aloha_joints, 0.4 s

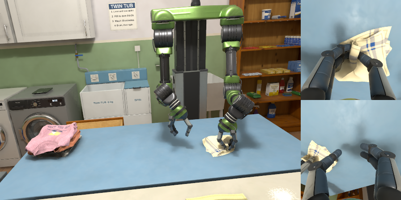R joints 10 2 116 41 -95 129, 489 -209 942, 1 10 -100, -59 -80 -8, 45, tips 0 -31 145, 12 31 146, -12 30 147. L joints -17 19 82 38 -96 102, 550 16 874, 0 5 -100, -19 -98 -4, 0, tips 0 11 147, 12 -7 148, -12 -7 148. Torso joints 668. Base. Camera 1482 -431 1458, -95 7 -31, 9 99 -6
[-0.294, 0.339, 1.437, 0.655, -1.679, 1.779, 0.00, 0.000, 0.011, 0.147, 0.012, -0.007, 0.148, -0.012, -0.007, 0.148, 0.181, 0.028, 2.021, 0.711, -1.654, 2.251, 0.36, 0.000, -0.031, 0.145, 0.012, 0.031, 0.146, -0.012, 0.030, 0.147, 0.668, 0.000, 0.000, 0.000]

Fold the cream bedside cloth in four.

[-0.293, 0.339, 1.448, 0.656, -1.690, 1.786, 0.00, 0.000, -0.021, 0.128, 0.012, 0.016, 0.135, -0.012, 0.017, 0.135, 0.181, 0.028, 2.021, 0.711, -1.655, 2.251, 0.36, 0.000, -0.032, 0.145, 0.012, 0.032, 0.146, -0.012, 0.031, 0.146, 0.668, 0.000, 0.000, 0.000]
